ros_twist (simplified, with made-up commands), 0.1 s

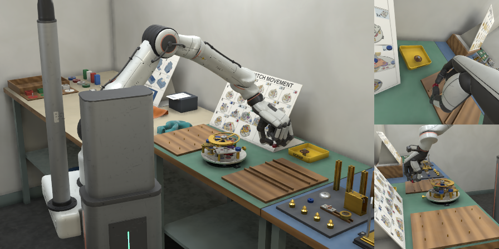R 119 -696 70, 1 1 -100, -70 -72 -2, 0, tips 25 51 154, 26 83 157, 9 63 90, -14 59 80, -31 59 72. Base. Camera -1591 372 872, 87 -36 -34, -38 -92 0

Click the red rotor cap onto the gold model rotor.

twist: {linear: {x: 0.063, y: 0.102, z: 0.060}, angular: {x: 0.04, y: -0.05, z: 0.67}}
gripper: {position: 0.000}
thumb: {thumb_x: 0.000, thumb_y: 0.000, thumb_z: 0.000}
index: {index_x: 0.000, index_y: 0.000, index_z: 0.000}
middle: {middle_x: 0.000, middle_y: 0.000, middle_z: 0.000}
ring: {ring_x: 0.000, ring_y: 0.000, ring_z: 0.000}
little: {little_x: 0.000, little_y: 0.000, little_z: 0.000}
cmd_vel: {linear: {x: 0.000, y: 0.000}, angular: {z: 0.00}}
